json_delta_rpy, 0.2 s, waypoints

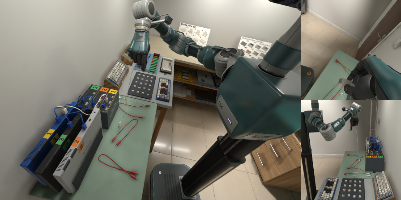R 397 -213 402, -16 3 -99, 21 98 -1, 2, tips 16 35 124, 16 59 125, 7 45 63, -10 43 56, -22 41 51. Base. Camera 440 329 716, -14 -72 -68, -99 4 16

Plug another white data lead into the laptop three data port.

{"arm": {"position": {"x": 10.4, "y": -0.4, "z": 47.1}, "rotation": {"roll": -0.9, "pitch": -5.8, "yaw": 0.6}, "grip": 0.00, "thumb": {"thumb_x": 1.9, "thumb_y": 18.1, "thumb_z": -6.1}, "index": {"index_x": 2.6, "index_y": -16.1, "index_z": -6.3}, "middle": {"middle_x": 0.0, "middle_y": 0.1, "middle_z": 0.0}, "ring": {"ring_x": -0.1, "ring_y": 0.1, "ring_z": -0.2}, "little": {"little_x": 0.7, "little_y": -0.8, "little_z": 0.7}}}
